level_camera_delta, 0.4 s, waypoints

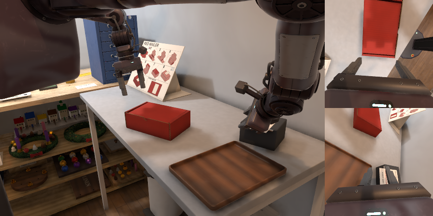R 235 319 693, -16 60 78, 46 -65 60, 38. L -131 293 985, 15 98 -11, -59 0 -81, 100. Base. Camera 441, -2 36 93, 100 5 0

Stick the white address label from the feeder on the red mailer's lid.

R559517486512499500500 L500500500 B500500500
